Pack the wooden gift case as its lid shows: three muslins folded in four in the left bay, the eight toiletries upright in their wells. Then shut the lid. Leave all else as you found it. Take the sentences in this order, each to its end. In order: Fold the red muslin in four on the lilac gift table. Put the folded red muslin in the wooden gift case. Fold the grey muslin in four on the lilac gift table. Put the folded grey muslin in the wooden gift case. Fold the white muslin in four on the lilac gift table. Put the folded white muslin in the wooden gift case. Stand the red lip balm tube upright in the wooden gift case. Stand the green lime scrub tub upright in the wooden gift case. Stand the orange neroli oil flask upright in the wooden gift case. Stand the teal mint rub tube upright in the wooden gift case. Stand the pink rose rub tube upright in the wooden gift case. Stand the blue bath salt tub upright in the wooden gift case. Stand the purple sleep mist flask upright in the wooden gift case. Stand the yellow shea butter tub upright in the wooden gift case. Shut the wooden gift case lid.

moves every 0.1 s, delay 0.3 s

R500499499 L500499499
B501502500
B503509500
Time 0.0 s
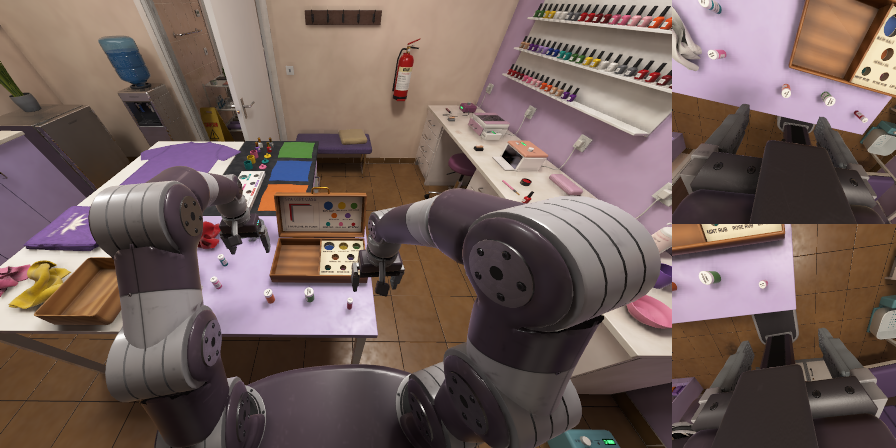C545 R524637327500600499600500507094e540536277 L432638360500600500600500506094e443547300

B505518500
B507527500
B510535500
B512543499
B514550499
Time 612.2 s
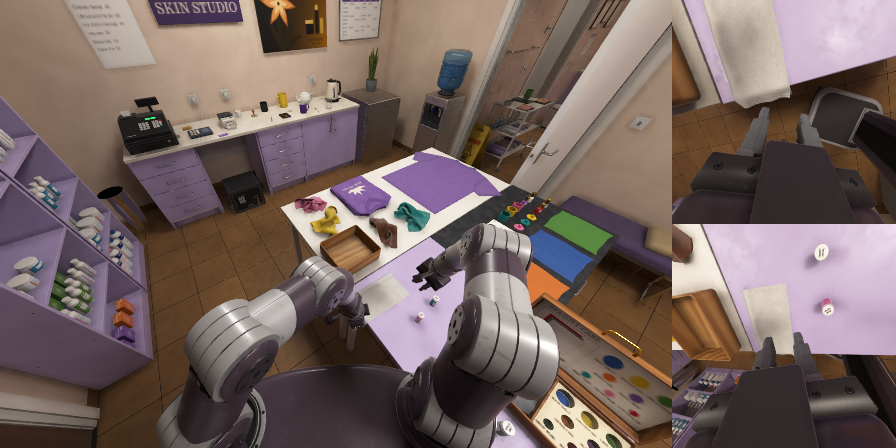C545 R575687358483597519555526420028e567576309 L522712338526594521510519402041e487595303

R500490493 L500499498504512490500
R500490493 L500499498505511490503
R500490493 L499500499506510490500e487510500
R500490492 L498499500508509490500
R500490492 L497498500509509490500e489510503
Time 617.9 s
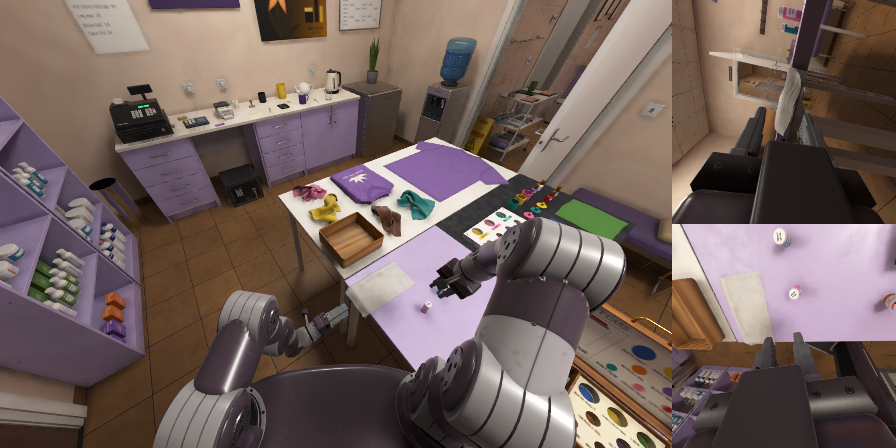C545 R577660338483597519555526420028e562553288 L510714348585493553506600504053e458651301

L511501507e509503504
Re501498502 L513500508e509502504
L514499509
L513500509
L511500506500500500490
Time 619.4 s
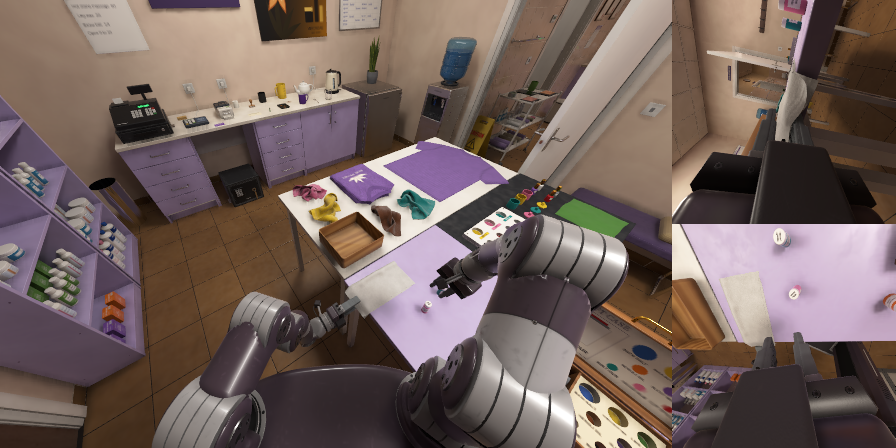C545 R577660338483597519555526420028e562553289 L521711355584493553506600504024e465650304

L500500500
hold
hold
hold
hold
hold
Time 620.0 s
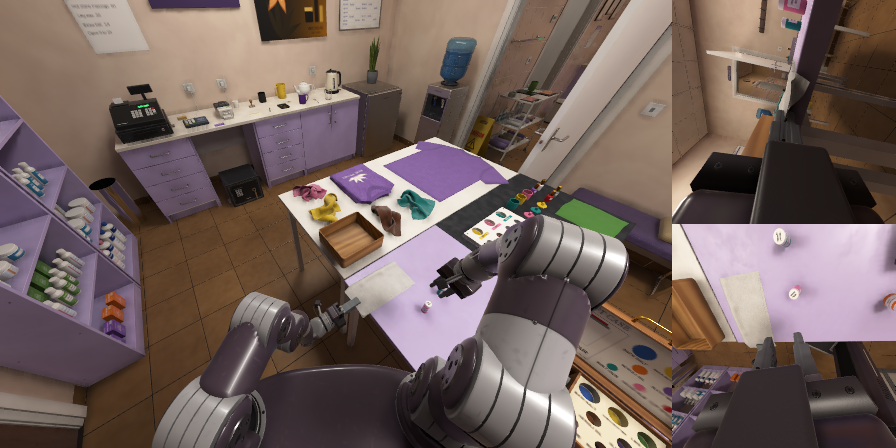C545 R577660338483597519555526420028e562553289 L521711355584493553506600503002e465650304

L500496500500500501500
L500493500499500503500
L501487500497500505500
L501483500496500507500
L502480500496501508500
L503480500495501508500
L503480501495501507500
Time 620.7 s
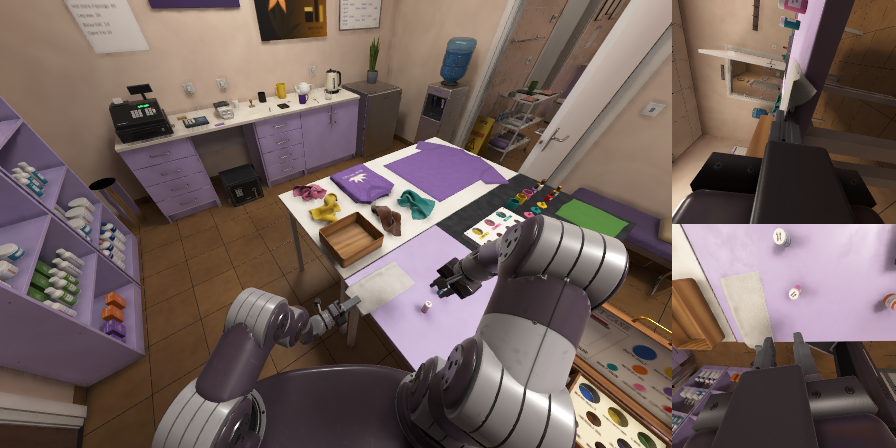C545 R577660338483597519555526420028e562553289 L522706356584503554497600498002e466640305

L504479502496501507500
L504479502496500508500
Re500501500 L504480502495500508500e505464503
L505480503495500507500
L505480503496500507500
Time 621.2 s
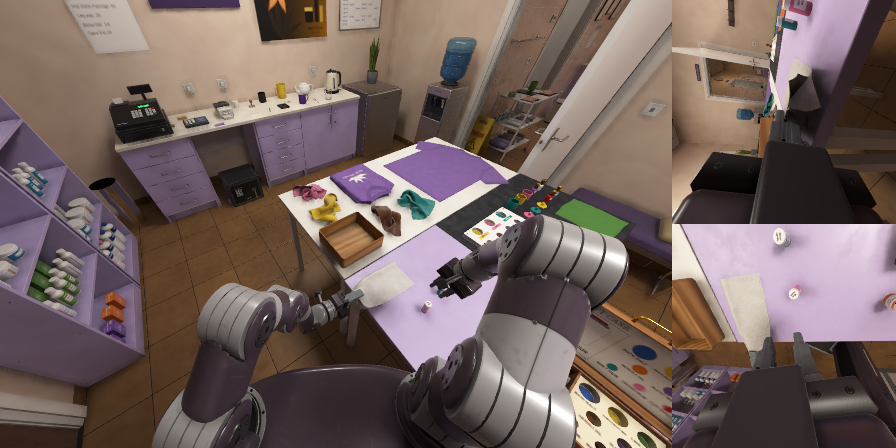C545 R577660338483597519555526420028e562553289 L524696357583519553484598490002e468620306

L505480503496500507500
L505480503495500507500
L505480503496499506500
L506480504497498505500
L507480504496498505500
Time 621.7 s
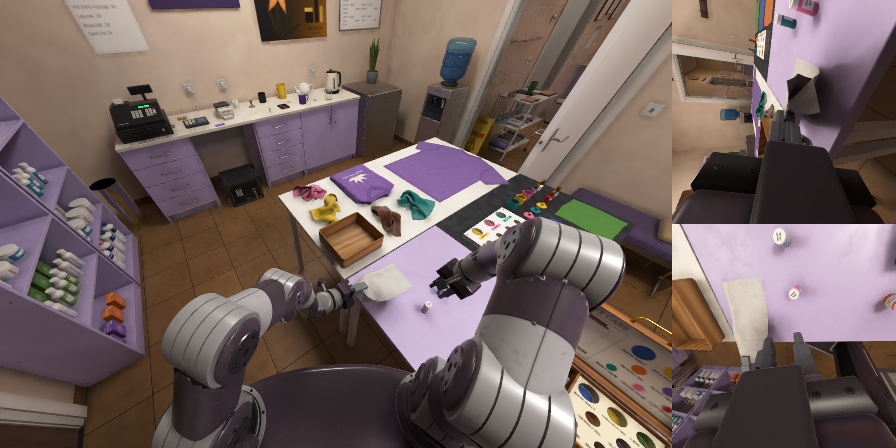C545 R577661338483597519555526420028e562554289 L527686359579535551471594481002e470602305

L507480504496498506500
L507481505496497506500
L507481505496497505500
L507480504497498505500
L507480504497498505500
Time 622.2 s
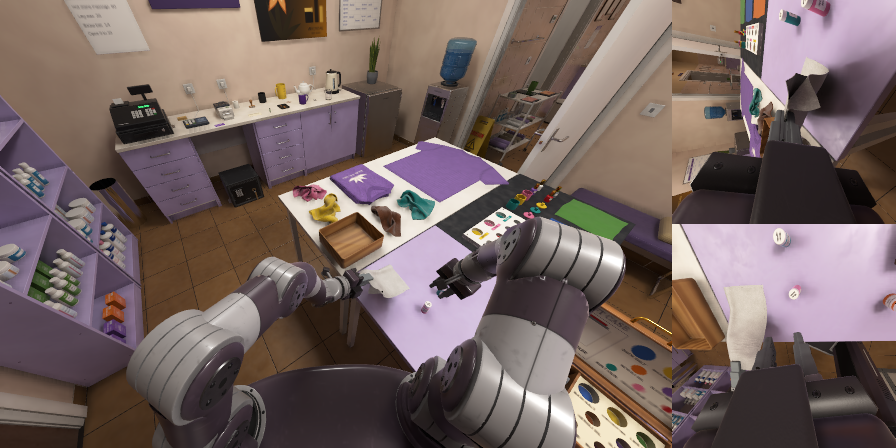C545 R577661338483597519555526420028e562554289 L531676362572547551462589473002e473589301

L506480504496497505500
L506479503496496504500
L506478503497495504500
L506478503497494504500
L506477504497494503500
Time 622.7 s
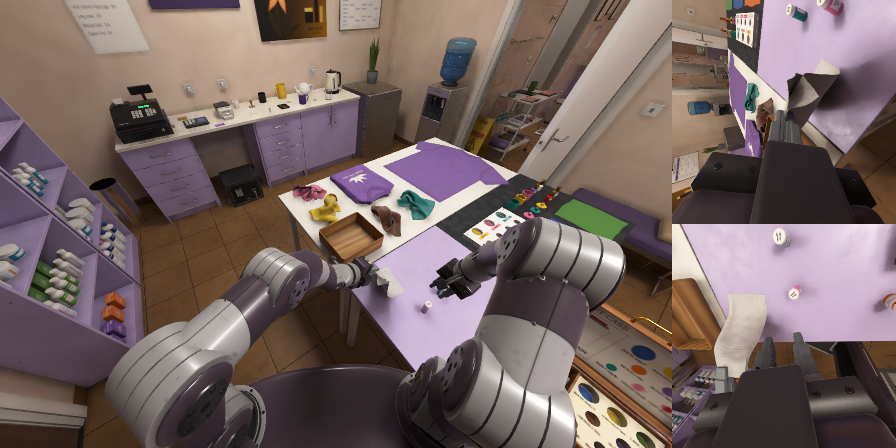C545 R577661338483597519555526420028e562554289 L535664364564557552456582464002e475578298

L506477504497494503500
L504479502497495504500
L503480502497495504500
L501481501497494503500
L498483500497493503500
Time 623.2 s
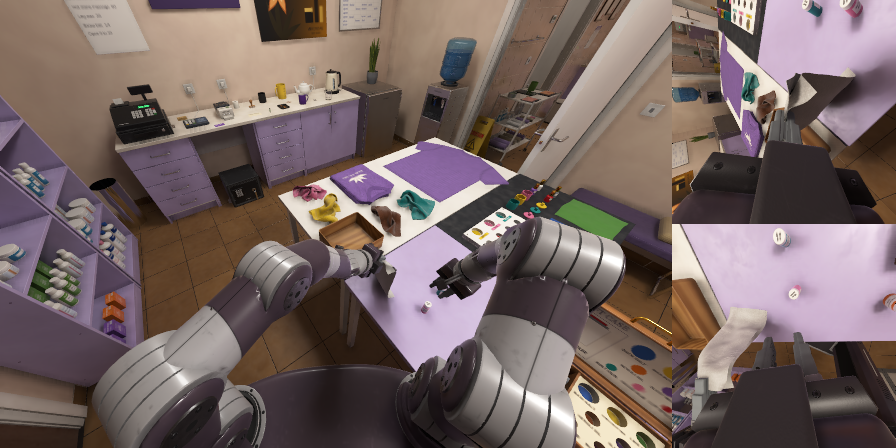C545 R577661338483597519555526420028e562554289 L538653367555564554455577455002e476570294

L493484498496492502500
L487486496495491502500
L483488494494490502500
L482489493494490502500
L482489492494491502500
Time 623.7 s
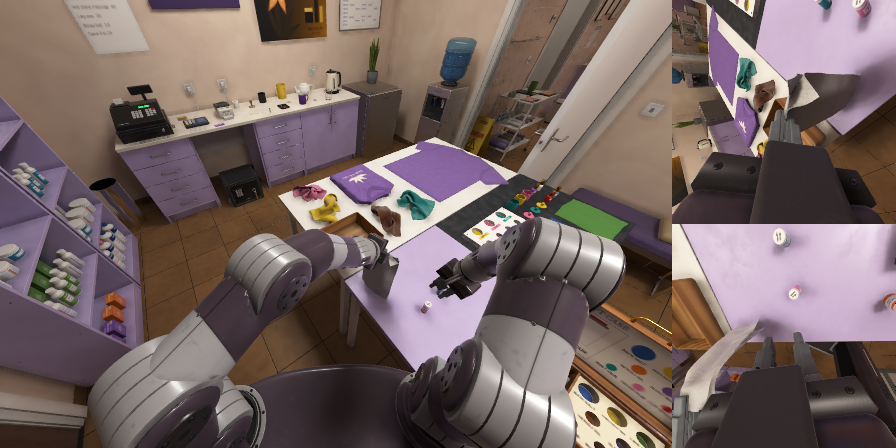C545 R577661338483597519555526420028e562554289 L536644366544570556459571443002e476562290

L483488490494490502500
L483488488494490502500
L483488488495490502500
L482489487495491502500
L481490486494491502500
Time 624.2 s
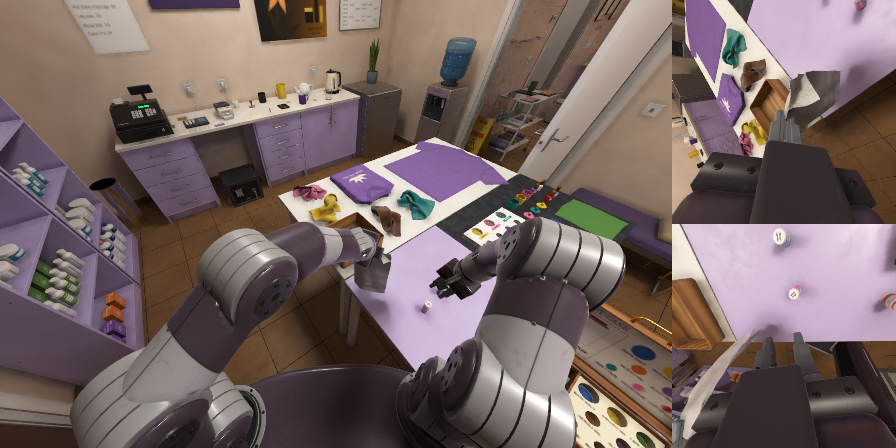C545 R577661338483597519555526420028e562554289 L526637361530578555470562428002e473555285

L482490486494491502500
L483490486495491502500
L483490485495491502500
L483491484495491502500
L483492484495491502500
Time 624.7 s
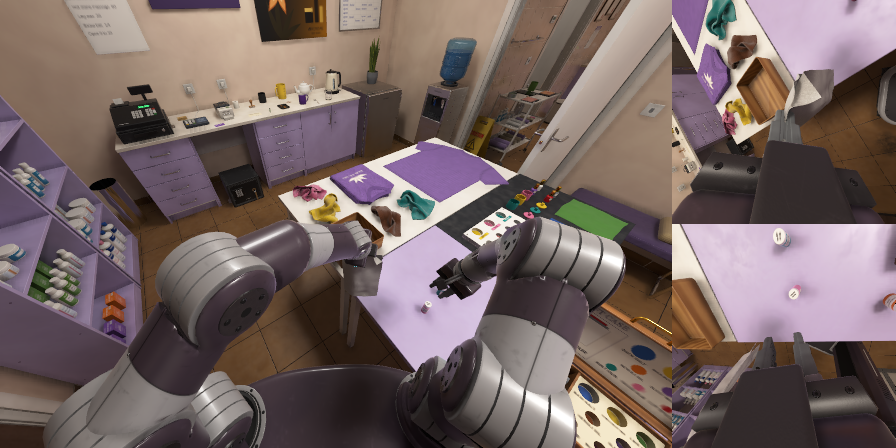C545 R577661338483597519555526420028e562554289 L518633355519584552480555419002e468550278

L483492484495492502500
L483492484495492502500
L483492484495492501500
L483493483496492502500
L483493483496492502500
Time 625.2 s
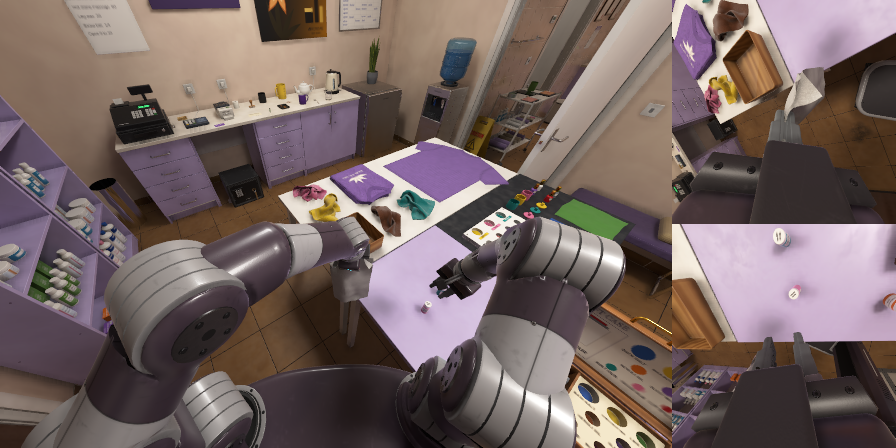C545 R577661338483597519555526420028e562554289 L509628346509588546492547412002e464547273

L484494483496493502500
L486494484496493502500
R499499499 L489496488496494501500
L493498492
L496499496499499501500
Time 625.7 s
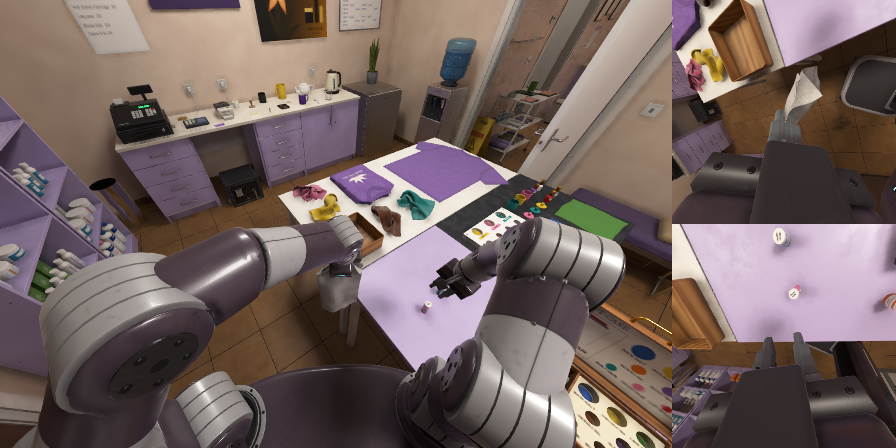C545 R577661338483597519555526420028e562554289 L500624337499592539505539408002e459544267

hold
hold
hold
Le503485504
hold
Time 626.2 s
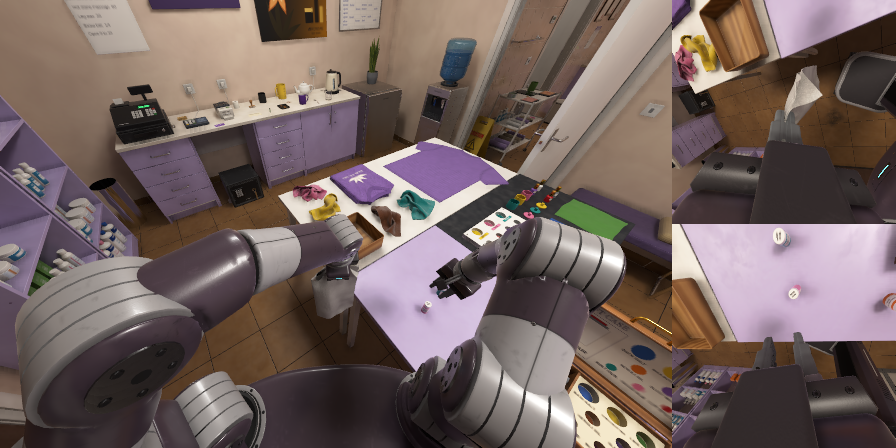C545 R577661338483597519555526420028e562554289 L499624336498593538506538408002e458543266

hold
hold
hold
hold
B500499497
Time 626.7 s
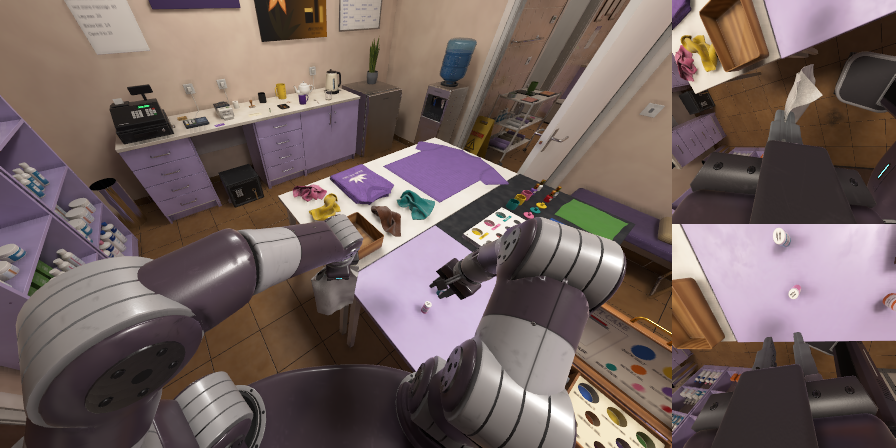C545 R577661338483597519555526420028e562554289 L499624336498592538506538408002e458543266

B501497491
B501494482
B502490472
B503487463
B503484455
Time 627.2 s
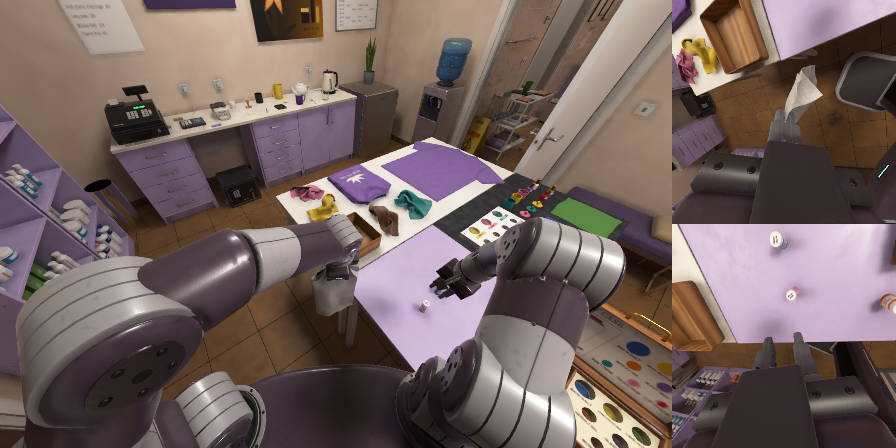C545 R578661338483597519555525420028e562554289 L499624336498592538506538408002e458543265

B503482447
B504479440
B504477435
B504476430
B504474426
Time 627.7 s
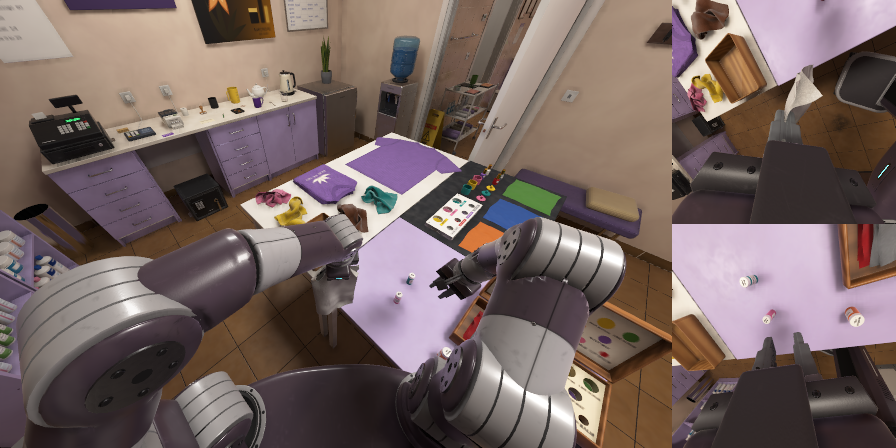C545 R577661338483597519555526420028e562554289 L499624336498592538506538408002e459544266

B504473423
B504472421
B504472420
B504473420
B504473422
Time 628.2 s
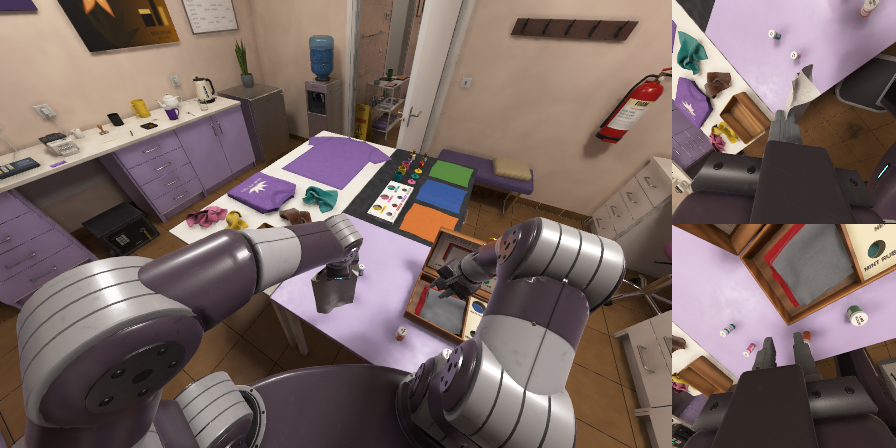C545 R577661338483597519555526420028e559554290 L499624336498593538506538408002e456544264

L498499498 B504474425
B504475429
B504477433
B504479439
B504481445
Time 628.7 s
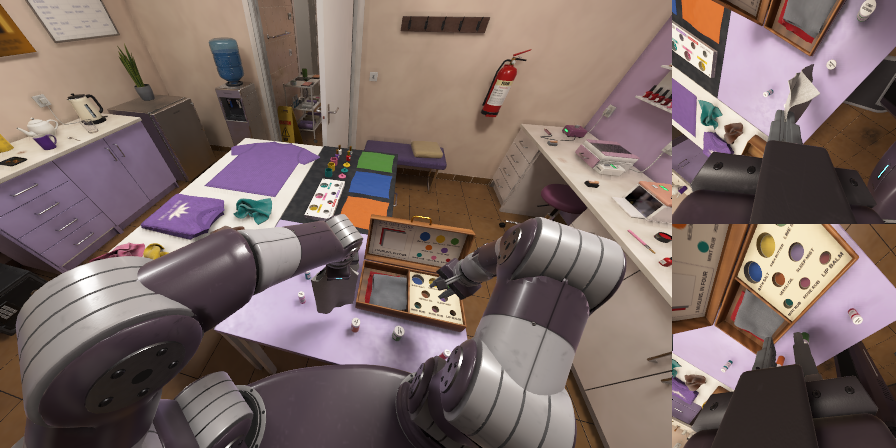C545 R577661338483597519555526420028e559554290 L499624336498593538506538408002e456543264

L498499499500500499500 B503484453
B502487461
B502489469
L498499498 B502492478
B501496488
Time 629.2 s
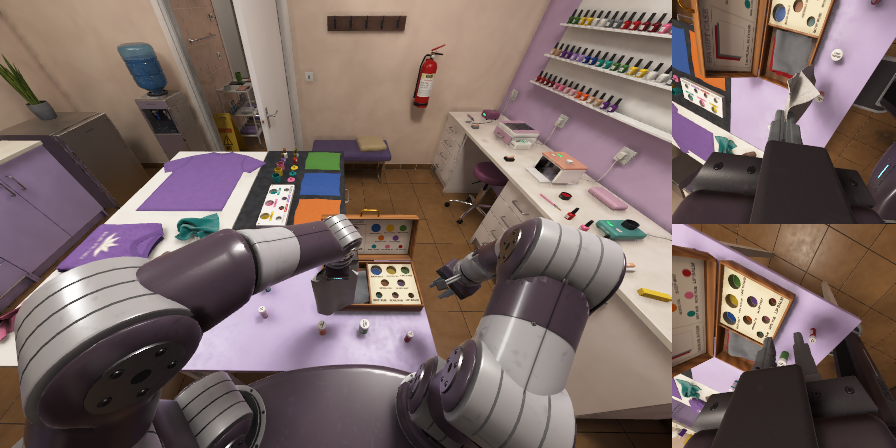C545 R577661338483597519555526420028e561554288 L498624336498593538506538408002e457543266

hold
hold
hold
hold
hold
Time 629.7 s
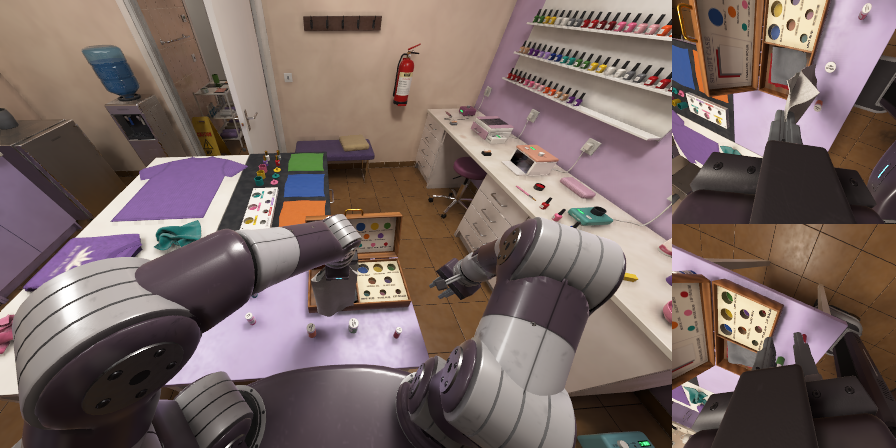C545 R577661338483597519555526420028e562554289 L499624336498593538507538408002e458543266

hold
hold
hold
hold
hold
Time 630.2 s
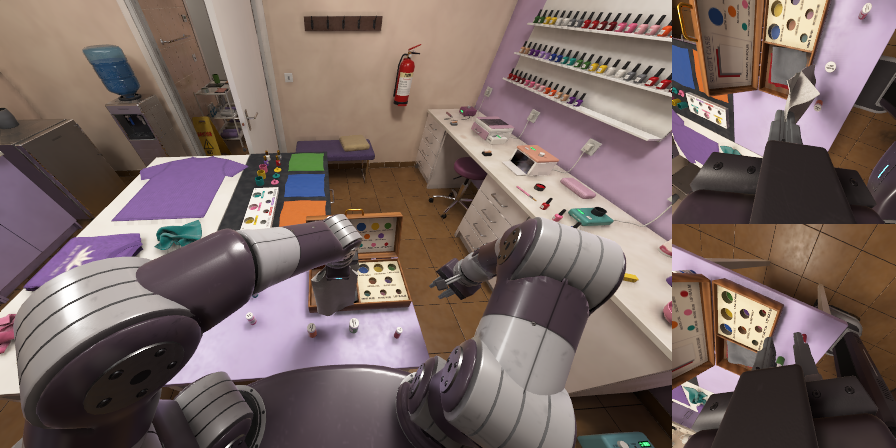C545 R577661338483597519555526420028e562554289 L499624336498593538506538408002e458543266

hold
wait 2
L499504499
L499509499
Re500501500 L499515499499500500500e506498507
L499520500
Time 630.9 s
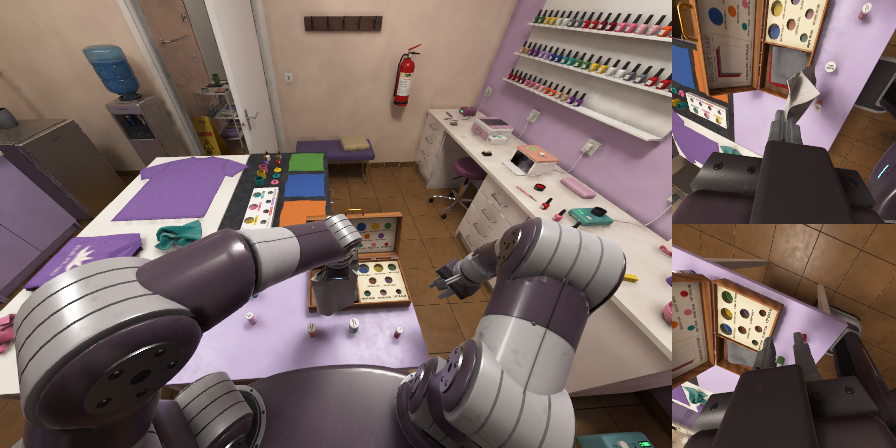C545 R577661338483597519555526420028e562554289 L499626336498593538506538408002e458544266

L500521500499500500500
L500520500499500500500
L500518500499501500500
L500514501499501500500
L500510503499500500500
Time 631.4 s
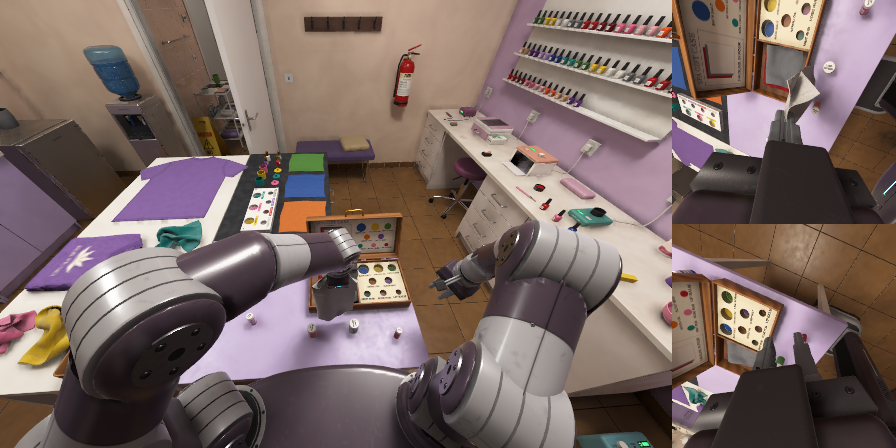C545 R577662338483597519555526420028e562555289 L499637336498593536506536407002e462546271

L499507505499500500500
L499505510
L499503516
L498502521
L498502522
